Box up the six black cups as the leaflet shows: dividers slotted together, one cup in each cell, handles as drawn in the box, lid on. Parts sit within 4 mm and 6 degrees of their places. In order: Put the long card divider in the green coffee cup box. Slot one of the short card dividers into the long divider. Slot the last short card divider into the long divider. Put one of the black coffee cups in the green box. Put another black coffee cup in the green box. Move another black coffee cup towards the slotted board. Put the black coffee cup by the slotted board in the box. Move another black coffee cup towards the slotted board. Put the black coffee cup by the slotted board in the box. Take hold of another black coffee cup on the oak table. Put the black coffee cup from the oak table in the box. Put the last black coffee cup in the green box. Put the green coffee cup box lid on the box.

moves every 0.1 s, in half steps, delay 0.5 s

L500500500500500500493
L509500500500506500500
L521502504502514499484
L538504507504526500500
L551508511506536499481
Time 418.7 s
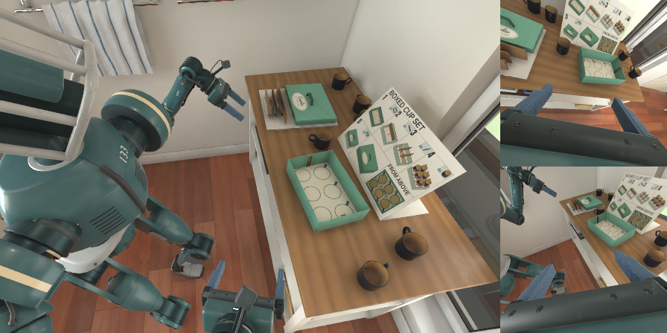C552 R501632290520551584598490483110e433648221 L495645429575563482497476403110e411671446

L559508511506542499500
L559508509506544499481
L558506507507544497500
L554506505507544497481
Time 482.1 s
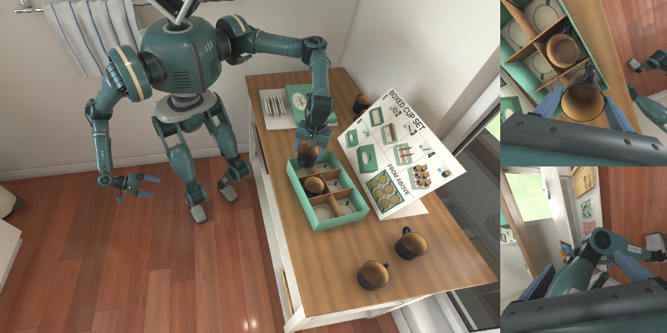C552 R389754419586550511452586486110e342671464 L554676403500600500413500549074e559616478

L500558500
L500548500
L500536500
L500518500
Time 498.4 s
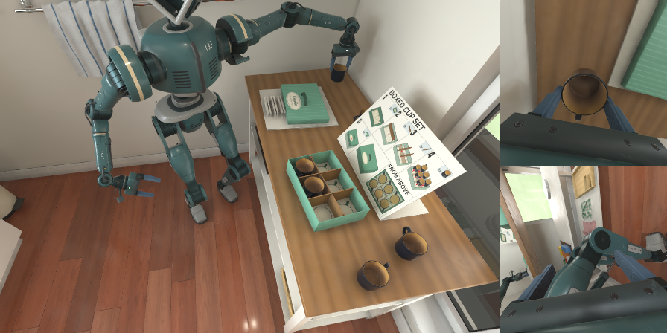C552 R389754419586550511452586486110e342671464 L619677560500600500400500491074e543616564

L467496386498514501500
L468494387500512500500
L467496390500512500500
L469498389500512500500
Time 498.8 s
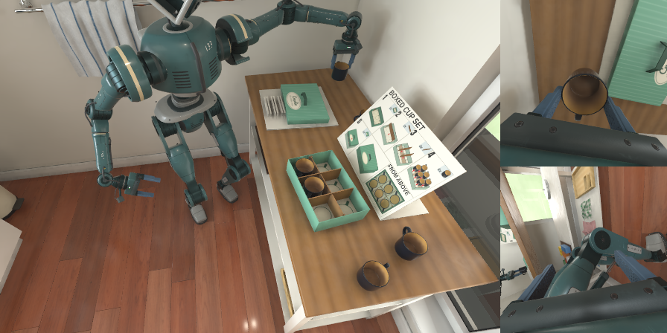C552 R389754419586550511452586486110e342671464 L614671542501600500400501498074e542615565

L468498387498512501500
L468498387498512501500
L467500390500512500500
L469502389500512500500
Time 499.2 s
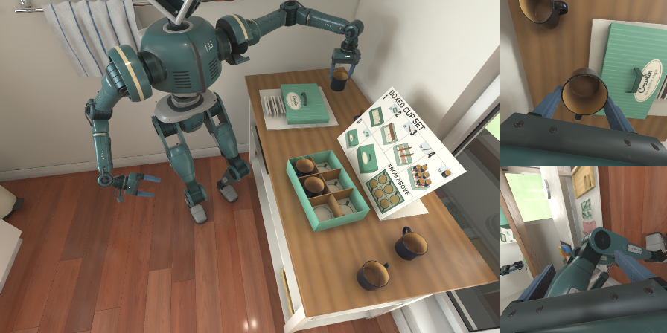C552 R389754419586550511452586486110e342671464 L606670516500600500400500509074e547616560

L469502389498514501500
L469502389498514501500e535508426
L468502387500514500500e532502423
L469504389500514500500e528506414
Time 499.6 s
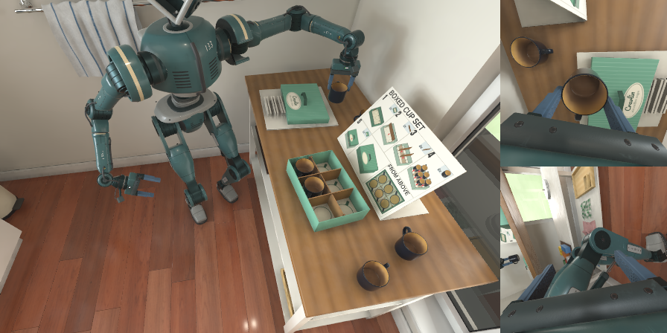C552 R389754419586550511452586486110e342671464 L600670492500600500401500517074e555619550

L467506390500514500500
L467506390498514501500
L468508387497512499500
L468508387499512498500
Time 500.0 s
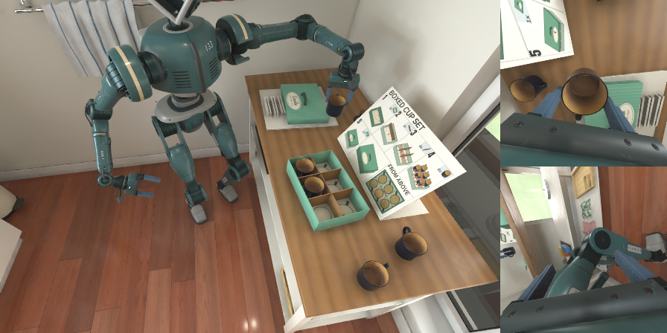C552 R389753419586550511452586486110e342671464 L593670469500600500404500527074e562621534

L469508389500514500500
L470508391500514500500
L471506399498512501500
L473506409497510499500
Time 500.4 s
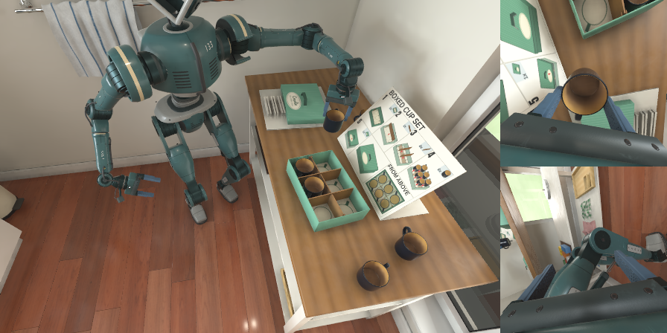C552 R389754419586550511452586486110e342671464 L587672445500600500407500536074e566623514

L481504432499508498500
L487504455
L495500478500502500500
hold
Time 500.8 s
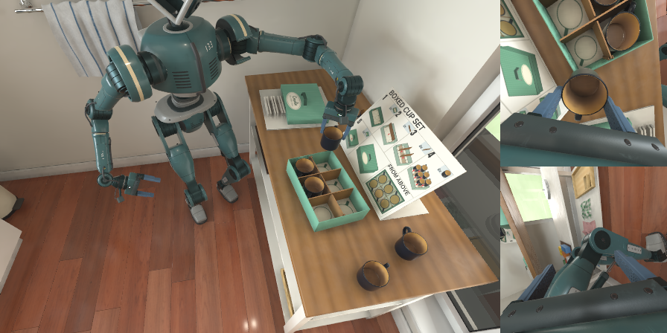C552 R389754419586550511452586486110e342671464 L580674422500600500411500545074e564625493

hold
hold
L498508501498500501500
L498520501497498499500
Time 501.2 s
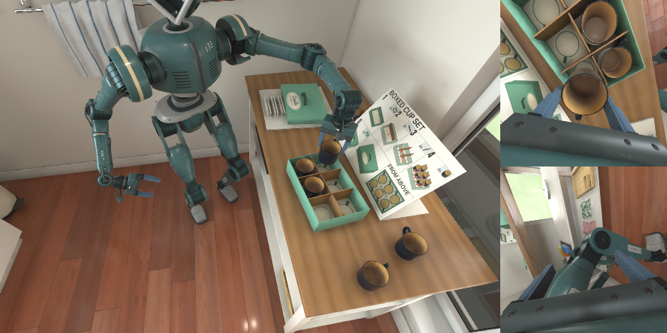C552 R389754419586550511452586486110e342671464 L577675409500600500413500549074e561625482

L499528503
L500530500
L500538500
L500548500
L500556500
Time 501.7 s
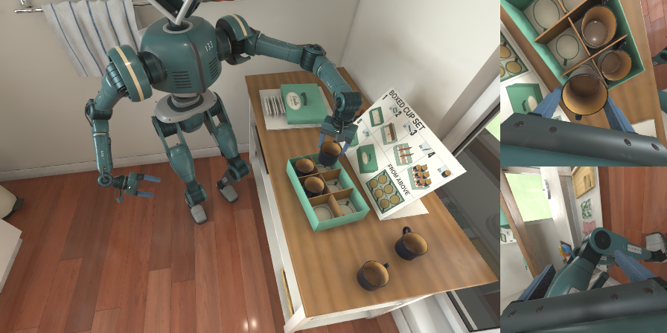C552 R389754419586550511452586486110e342671464 L576676409500600499413500549074e561626483

L499556498
L498548501
L500534500
L500518500
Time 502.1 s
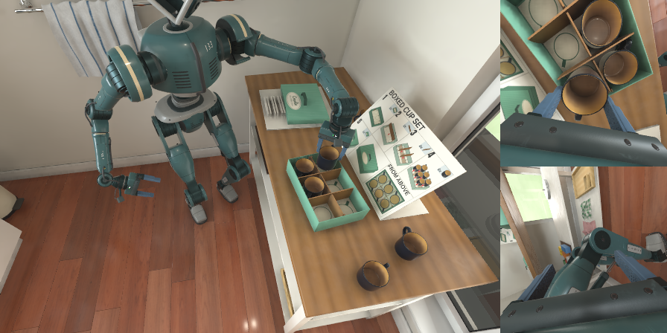C552 R389754419586550511452586486110e342671464 L577684409501600499413501548074e561630483

L500506500
hold
hold
L501502502501500502510
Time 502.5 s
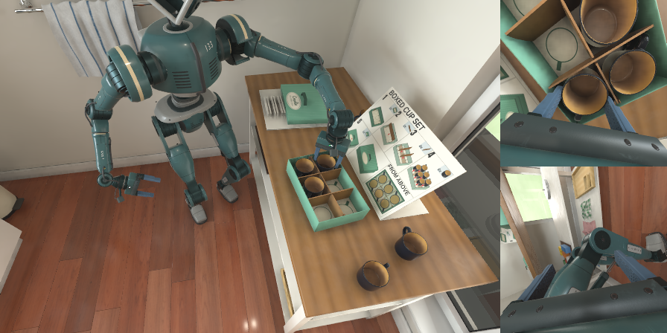C552 R389754419586550511452586486110e342671464 L576695409501600499413501549074e560634483

L500502500501500502504
L500500500500500500500
hold
hold
L500500500
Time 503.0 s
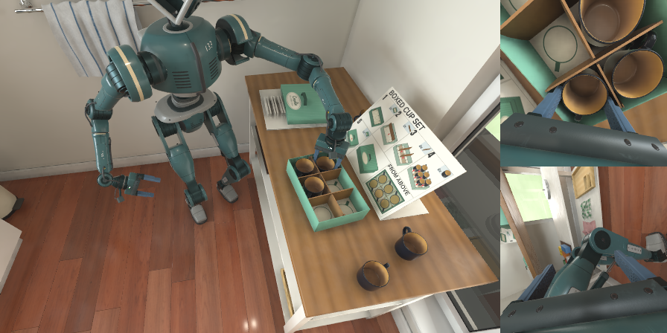C552 R389754419586550511452586486110e342671464 L577696409501600499413501549074e560634482

L500484500
L500454500
L503436521496494502500
L504440555491482504500
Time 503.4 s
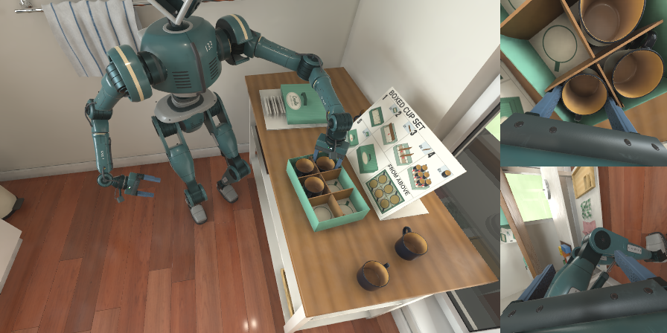C552 R389754419586550511452586486110e342671464 L577696409500600499413501549078e560634482

L507458586487470506510
L510478603485464506500
L511492609484462507512
L514494612482460508500
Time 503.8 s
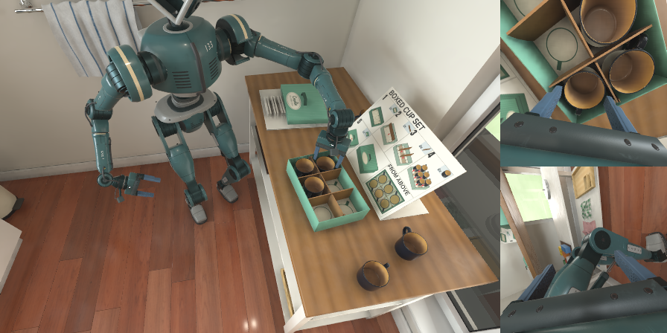C552 R389754419586550511452586486110e342671464 L577688410500600498412501547078e561631485

L521496609483460505505
L532498604482460504500
L549500596481462502505
L566502591480462500500
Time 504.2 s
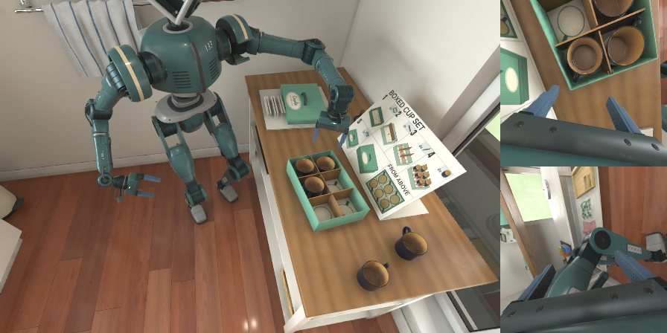C552 R389754419586550511452586486110e342671464 L579682430498599487403502525093e565629511

L579504581482460499500
L592506571479452496500
L601508561478450494500
L607510554479452492500
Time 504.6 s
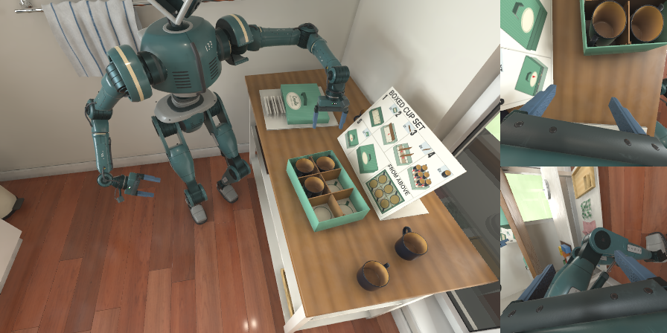C552 R389754419586550511452586486110e342671464 L584682450501597475400501500102e562626532

L610510548480454489500
L613510544482454488500
L610510537484458488500
L605512530486464489500
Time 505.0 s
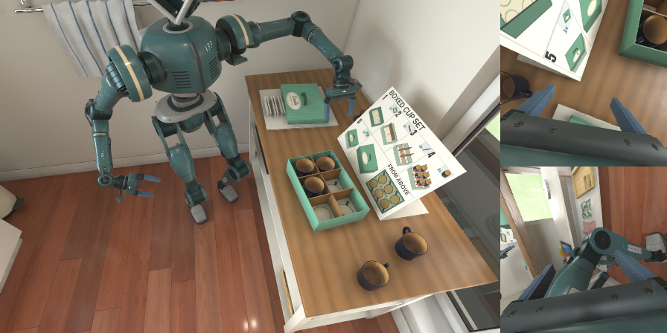C552 R389754419586550511452586486110e342671464 L604683467515591461407500464103e554620550

L589510524489472490500
L566506517492478492500
L539504509496486495500
L516502502
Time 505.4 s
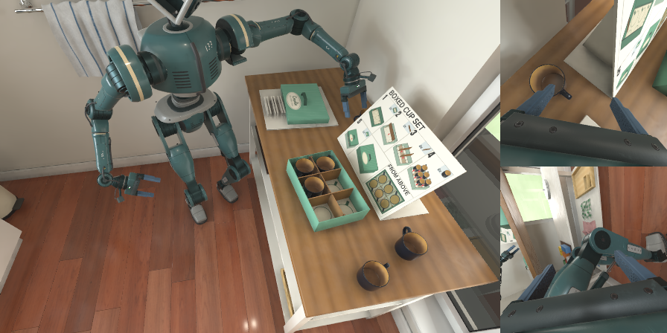C552 R389754419586550511452586486110e342671464 L627685477535583457423500436103e555620550

hold
hold
hold
L500500500
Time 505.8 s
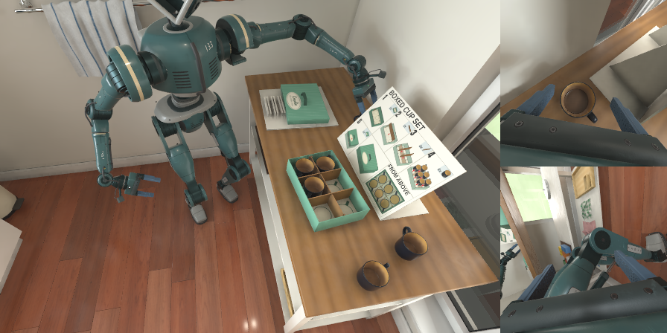C552 R389754419586550511452586486110e342671464 L641686481546579459434499424103e557624546

L500510500
L502528499502500499500
L499544498502500499493
L500548500e509508485
L501546502500500500490
L502540499
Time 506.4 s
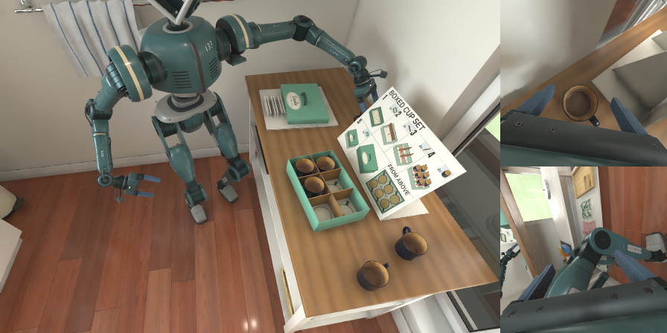C552 R389754419586550511452586486110e342671464 L642687481547578459435499424103e557624545

L498534501
hold
hold
hold
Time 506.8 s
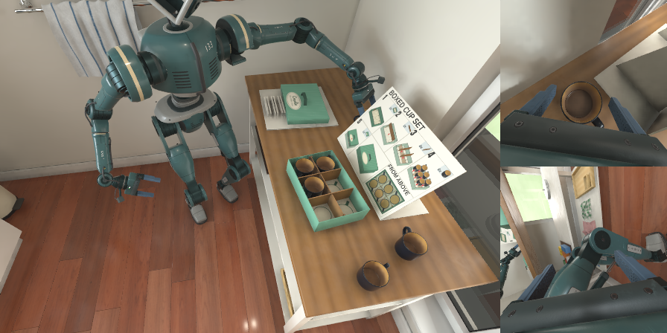C552 R389754419586550511452586486110e342671464 L642695481547579460435500424092e558626542

L500500500500500500468
hold
hold
hold
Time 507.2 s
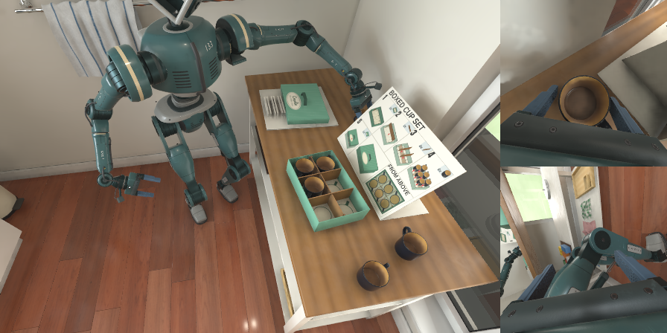C552 R389754419586550511452586486110e342671464 L642700481547579460435500424092e559627541

hold
hold
hold
hold
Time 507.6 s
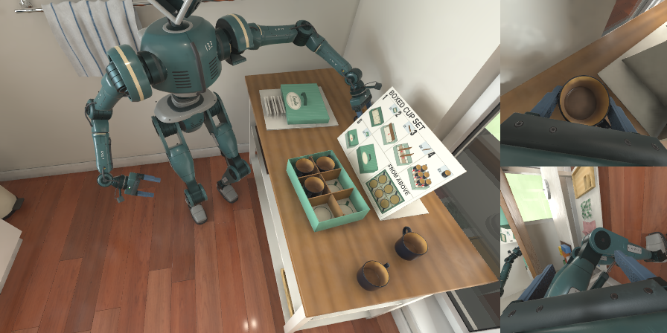C552 R389754419586550511452586486110e342671464 L642700481547579460435500424074e559627541

L500476500
L500452500
L502422499
L499410503
L491406510
L481418521
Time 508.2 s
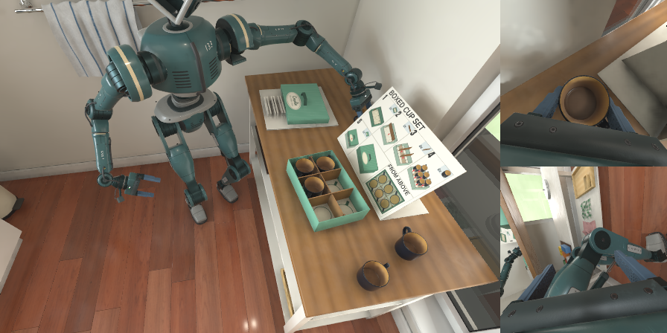C552 R389754419586550511452586486110e342671464 L642699481547579460435500424074e559627542

L466454537
L456490550
L460512548
L470512535
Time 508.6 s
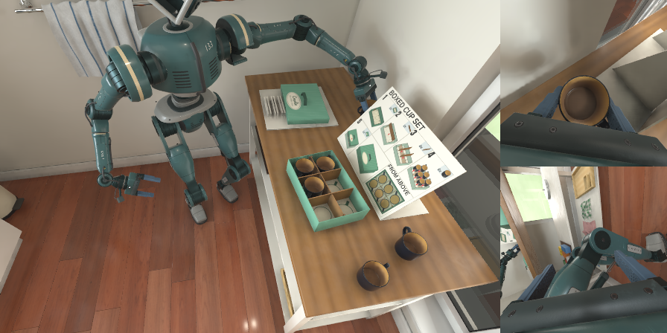C552 R389754419586550511452586486110e342671464 L641682482547579460435500424074e556622547

L481508517
hold
hold
hold
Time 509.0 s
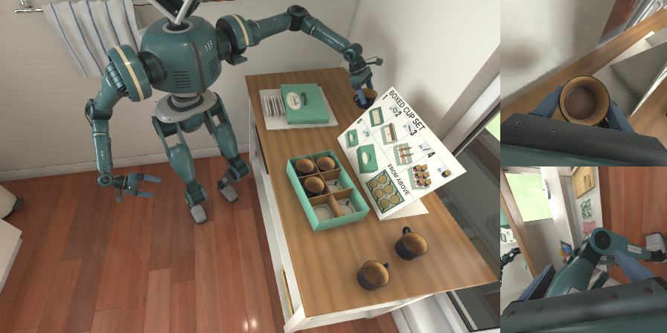C552 R389754419586550511452586486110e342671464 L634677490547579460435500424074e551617555

L500524500
L501550502
L501570502
L501572502502500499500
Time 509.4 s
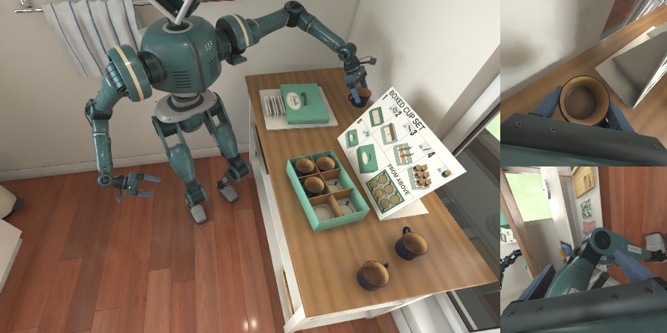C552 R389754419586550511452586486110e342671464 L631678493547579460435500424074e548614559

L500564500
L500552500
L499538503
L498526501
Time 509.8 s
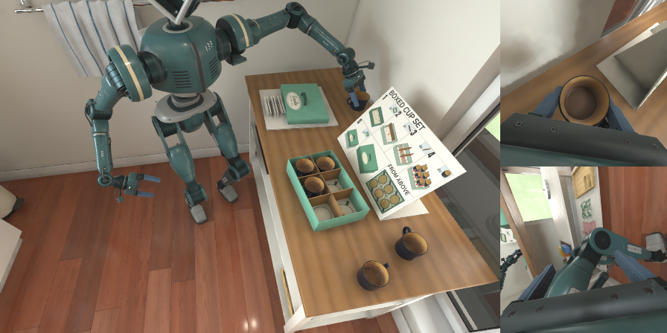C552 R389754419586550511452586486110e342671464 L632687493547579460435500424074e550616557

L500514500
L500504500
hold
hold
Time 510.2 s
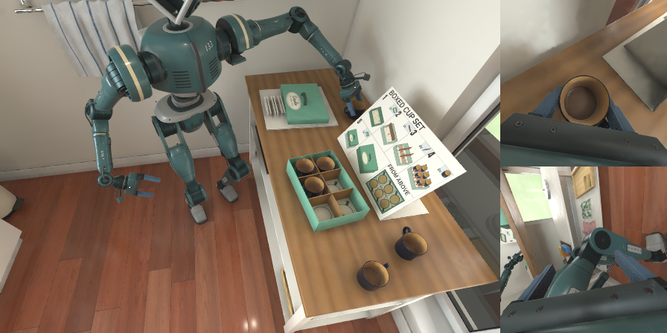C552 R389754419586550511452586486110e342671464 L632698493547579460435501424074e552618554

L500500500500500500521
L502494499502500499500
L503468501
L503442501502502499500
L500432500503512503500
